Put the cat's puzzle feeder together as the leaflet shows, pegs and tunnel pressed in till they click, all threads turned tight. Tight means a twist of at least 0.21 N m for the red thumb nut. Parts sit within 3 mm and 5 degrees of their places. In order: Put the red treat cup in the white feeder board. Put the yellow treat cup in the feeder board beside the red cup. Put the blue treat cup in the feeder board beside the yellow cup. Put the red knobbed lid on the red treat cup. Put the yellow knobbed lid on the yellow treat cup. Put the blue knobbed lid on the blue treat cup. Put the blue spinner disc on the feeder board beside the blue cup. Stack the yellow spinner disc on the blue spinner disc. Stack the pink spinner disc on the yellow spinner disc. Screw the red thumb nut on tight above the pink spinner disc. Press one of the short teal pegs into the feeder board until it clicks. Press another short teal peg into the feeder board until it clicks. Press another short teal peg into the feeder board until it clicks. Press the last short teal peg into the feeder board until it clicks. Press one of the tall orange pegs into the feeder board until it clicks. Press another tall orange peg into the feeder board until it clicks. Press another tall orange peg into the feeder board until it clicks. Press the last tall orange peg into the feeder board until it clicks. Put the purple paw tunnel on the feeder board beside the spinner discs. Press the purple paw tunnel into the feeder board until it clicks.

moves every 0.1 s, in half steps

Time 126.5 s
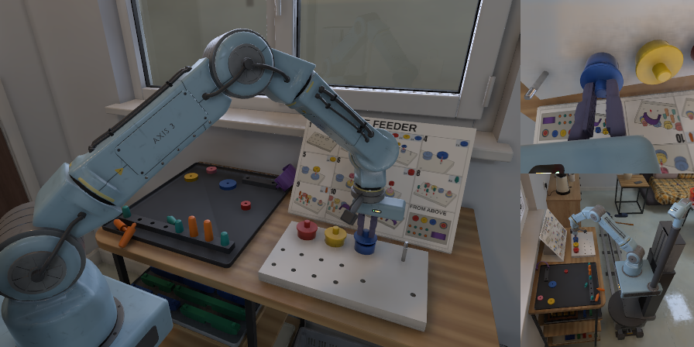C526 R556617406501600500409501542013e491519388

R501512498
R500510500
R500506500
R500502500
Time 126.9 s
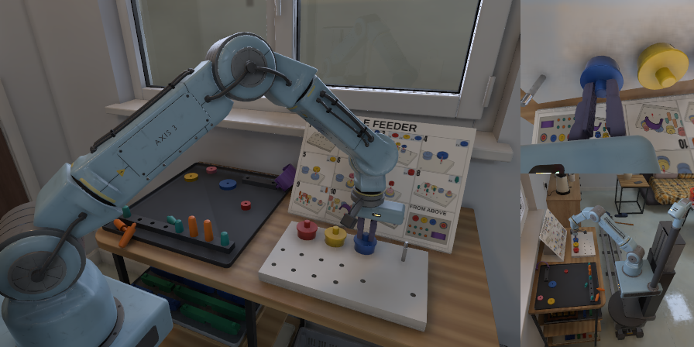C526 R556619406501600500409501542013e492520388

hold
hold
R500502500500500500511
hold
hold
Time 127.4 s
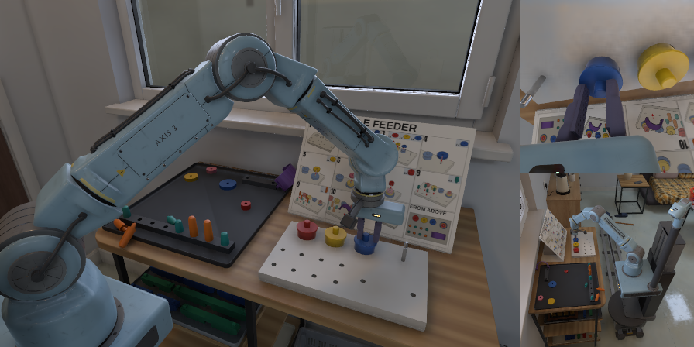C526 R556619406501600500409501542023e492520388

hold
R500498500
R497494501
R495486503
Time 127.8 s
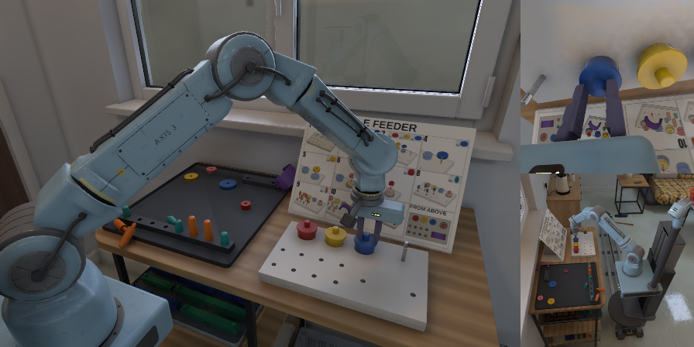C526 R556618406501600500409501542024e492520388

R497474503
R491466508
R476464524
R456470545e460474527
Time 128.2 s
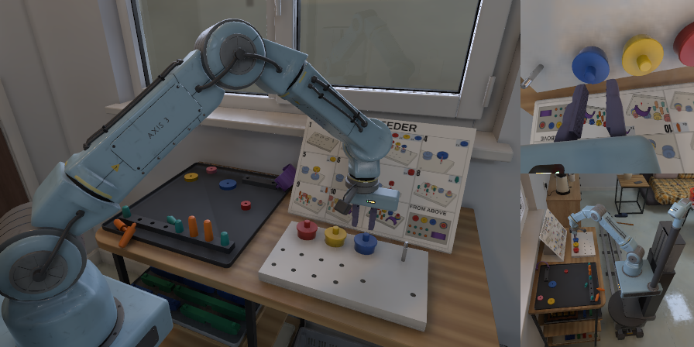C526 R552611410501600500409501542024e488516389

R438482562
R429494572499500502540
R426496575500500500540
R426498575500500500540
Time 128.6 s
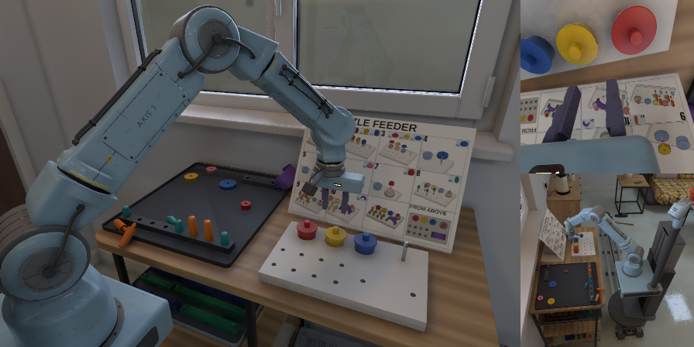C526 R536609425501600500409501542040e477511397

R423498576500500500538
R426500573
R426498575
R426498575
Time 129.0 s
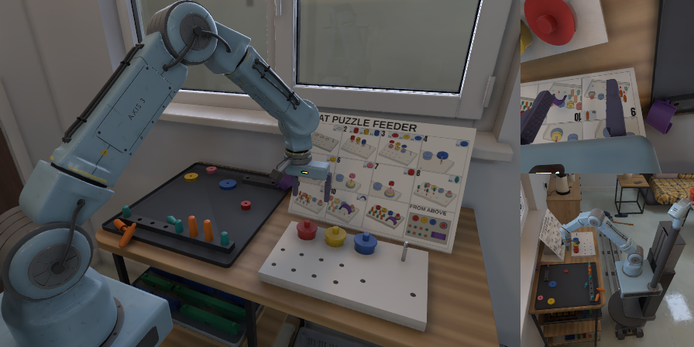C526 R520609442501600500409501542072e467509405

R423500576
R426500575
R426500575
R425502577
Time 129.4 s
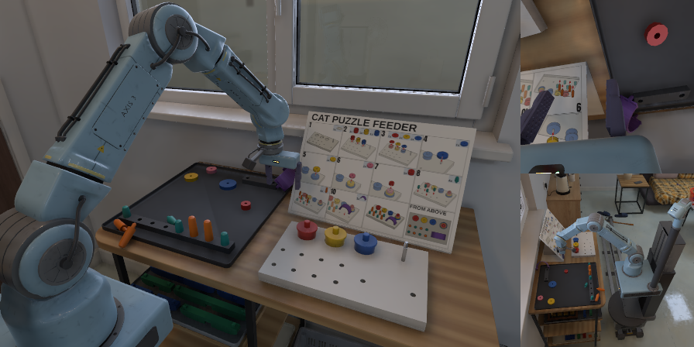C526 R503609459502600500409501542072e456509413

R426504575
R426508575499500502500
R426510575
R426512575
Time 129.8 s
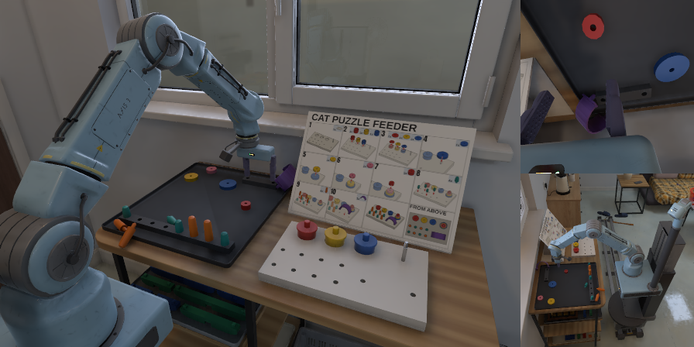C526 R489610474501600500409501542072e447513421

R424514575e451530543
R424518575
R428522574
R432524569
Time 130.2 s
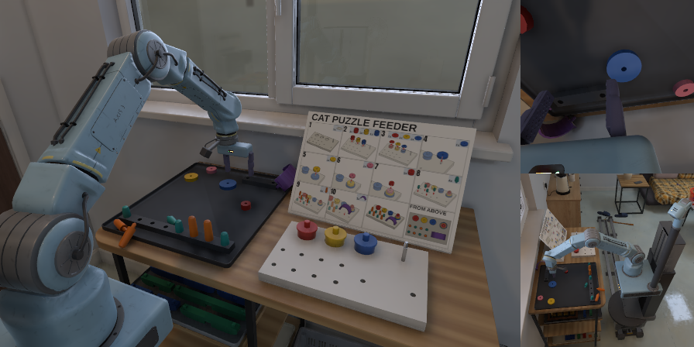C526 R472614490501600500409501542072e437520430

R435530565500498500500
R451534549
R475536526500500500500
R491528508
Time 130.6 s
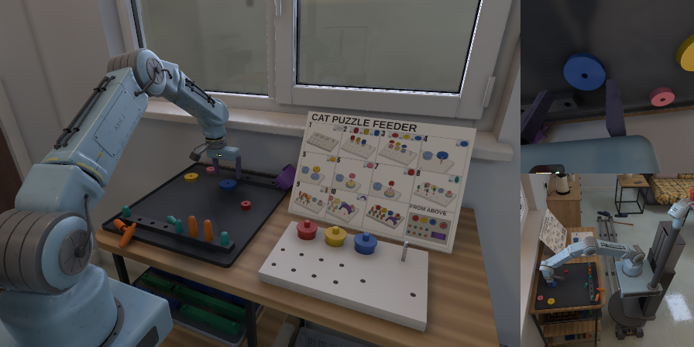C526 R462621501501600499409501541072e432529437

R500514500
hold
hold
hold
R500512500
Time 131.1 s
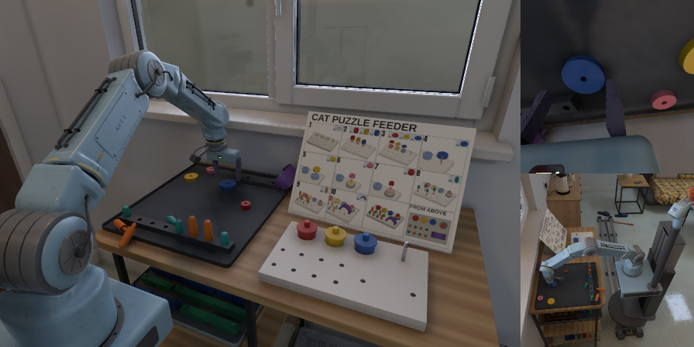C526 R462623501501600500409501541072e432530437

R499526502
R501534503
R502530501502500501500
R505520497
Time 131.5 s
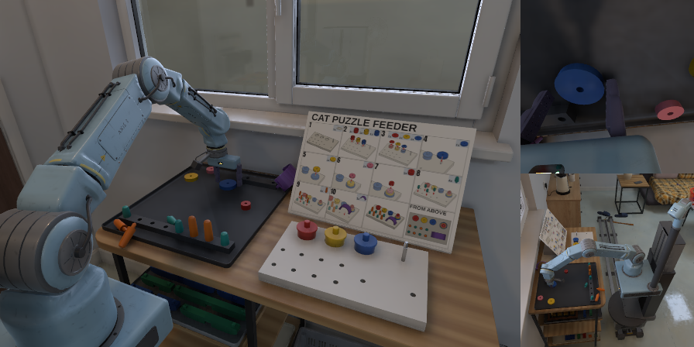C526 R462629501501600500409501541072e433534439

R508510496
hold
hold
R500500500500500500460
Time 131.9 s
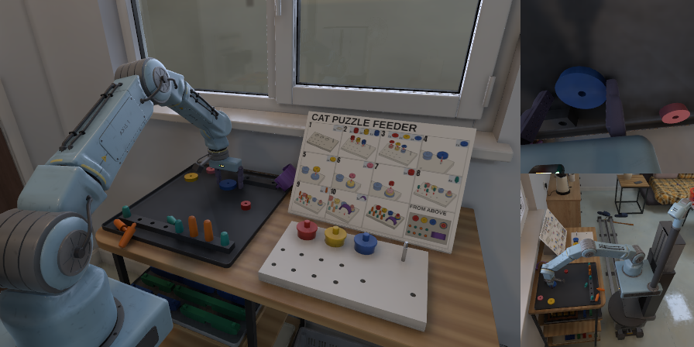C526 R463630501501600501409500541072e434534439

R500500500500500500460
R500500500500500500460
R500500500500500500460
R500500500500500500490
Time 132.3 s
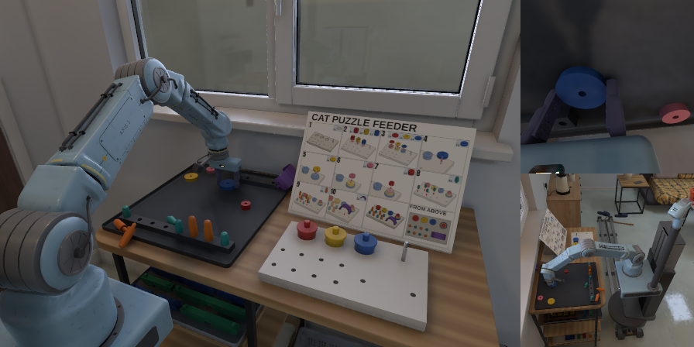C526 R463630501501600501409500541057e434534439

R500500500500500500490
R500500500500500500490
hold
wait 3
R503486497
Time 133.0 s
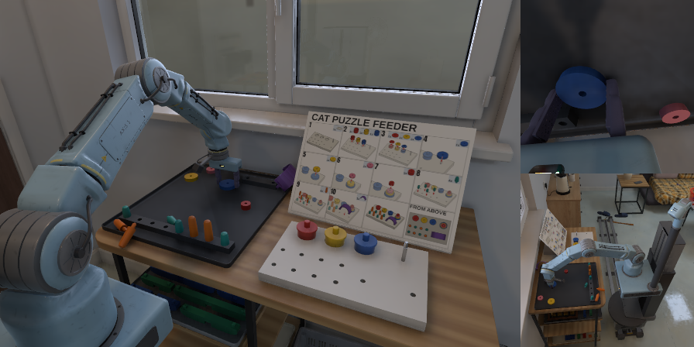C526 R463630501501600501409500541057e434534439

R509472492
R527470473
R549476452
R566480437
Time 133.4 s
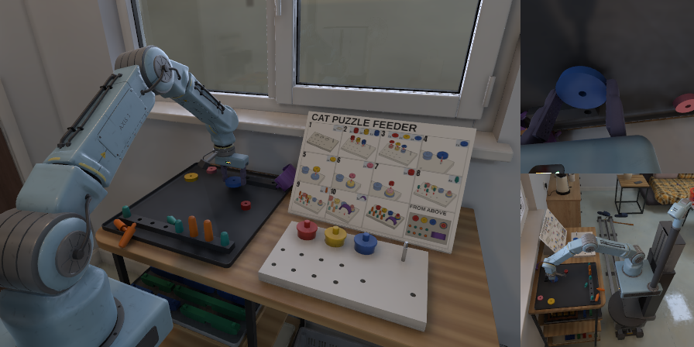C526 R471624493501600501409500541057e437528435

R572480431
R575480427
R573480429
R573482429
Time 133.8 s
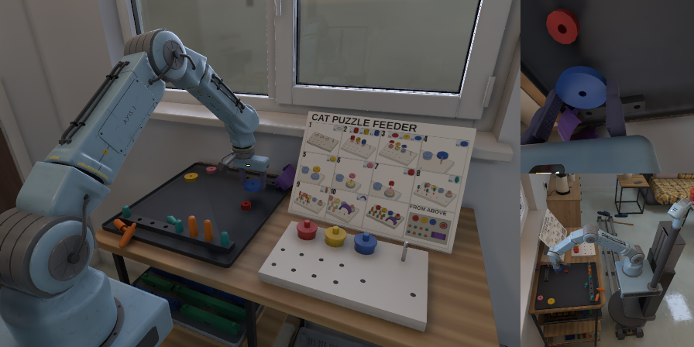C526 R485621479500600501409500541057e447520427

R575482427
R575484427
R573484429
R576484425
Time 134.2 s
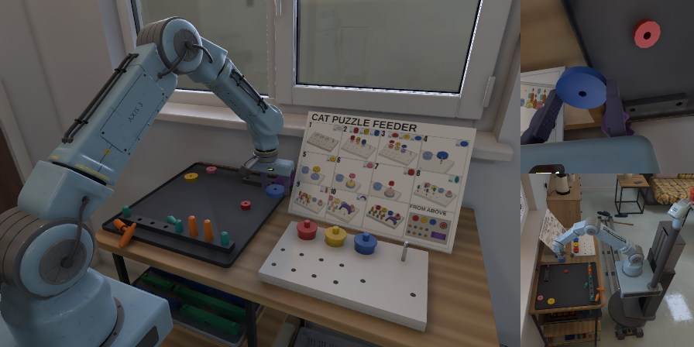C526 R504617461500600501409500541057e457515418

R575486427
R575486429499500497500e536490465
R575486429e536492467
R575486427e541496463
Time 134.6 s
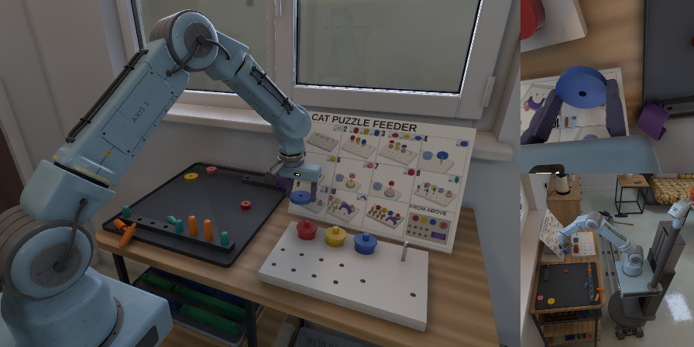C526 R518614447501600500409501541057e466512409

R578486426e544498459
R574488427e542502459
R573488429e542504461
R575488429e544508461
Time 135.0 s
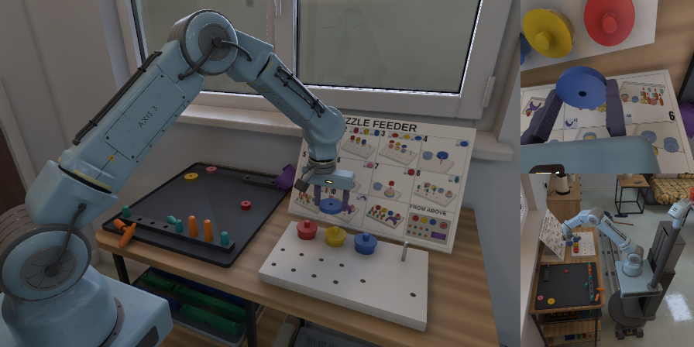C526 R537611429501600500409501541057e476512400

R575488427e544510459
R575492427e544516459
R578490426e544520459
R576490425e544522459
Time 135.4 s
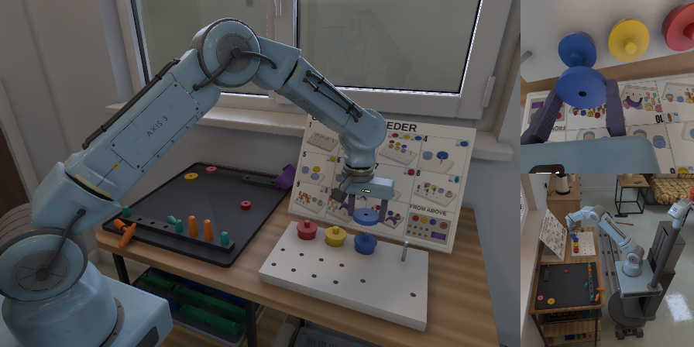C526 R554608412501600500409501541057e486516391

R573492429e544524459
R572494433e544528461
R560500442e537530468
R539512462e528526479
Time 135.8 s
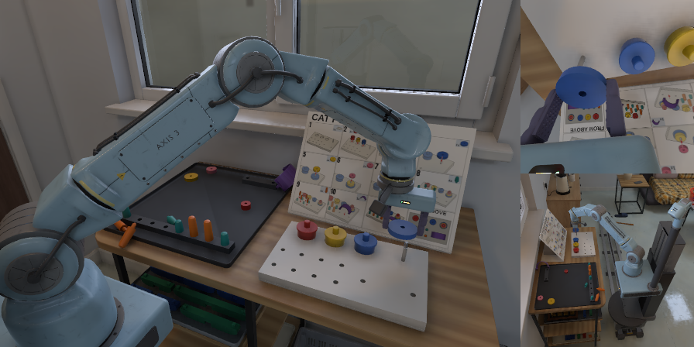C526 R567607400501600499409501541057e495522383

R519520481e519520491
R506514495e507508498
Re502502501
R500500500
hold
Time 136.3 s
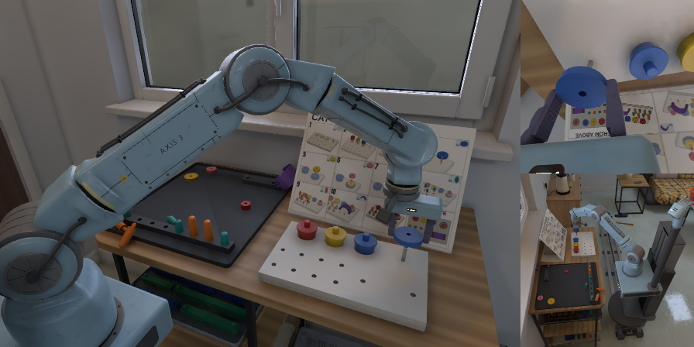C526 R570610397501600499409501541057e497524382

hold
R500504500
R499510502
R499512502
R500510500
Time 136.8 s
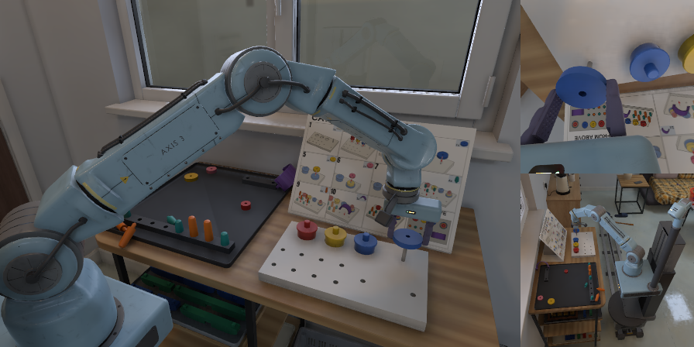C526 R570612397501600499409501541057e498525382

R500510500
R500512500
R500512500
R500512500
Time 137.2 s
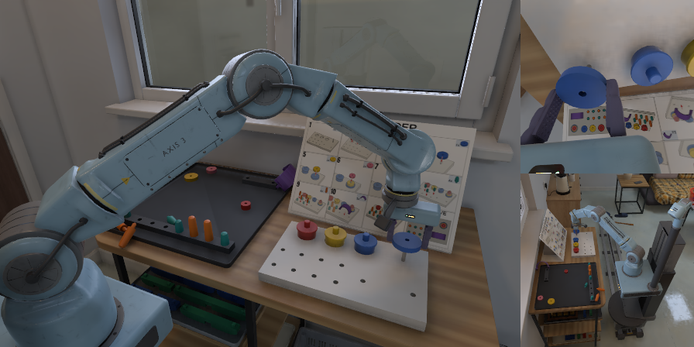C526 R570614397501600499409501542057e498526382

R500512500502500501500
R500512500
R500510500
R500514500
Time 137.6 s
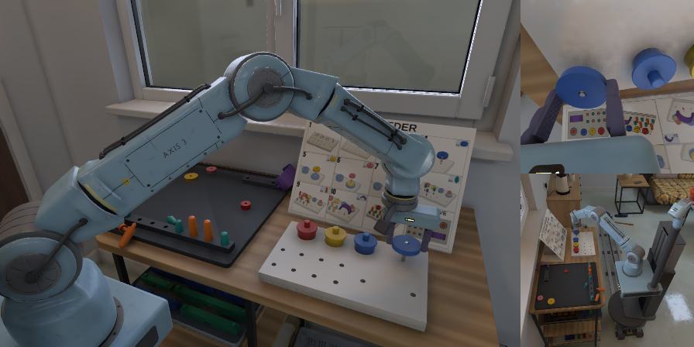C526 R570616397501600500409501542057e499527382

R500500500
hold
hold
hold
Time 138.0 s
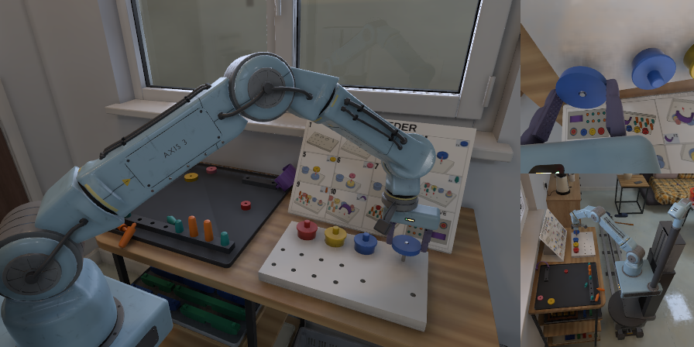C526 R570616397501600500409501542057e499527382

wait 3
R502504501
hold
R500506500
hold
hold
R502506501499500502500
hold
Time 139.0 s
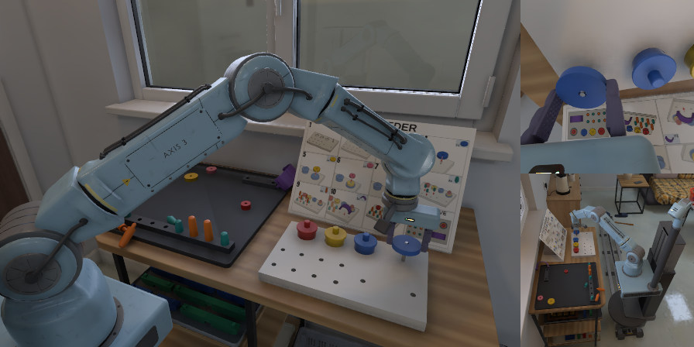C526 R570616397501600500409501542057e499527382

hold
R501506498
hold
R499506497
R498506499
hold
R497506501
R499506504
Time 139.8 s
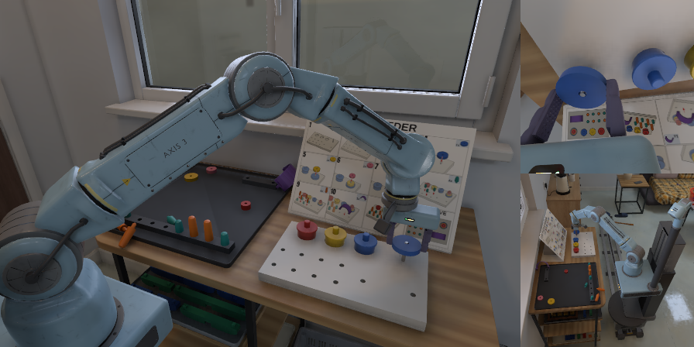C526 R570616397501600500409501542057e499527382

hold
R502504501
R500502500
R500504500
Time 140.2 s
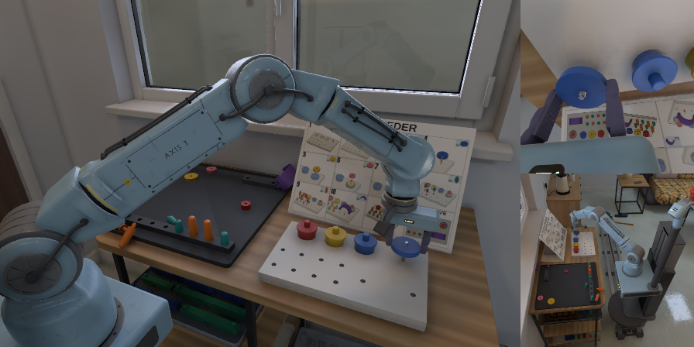C526 R570617397501600500409501542057e499528382

R500504500
R500506500
R500506500
R500506500
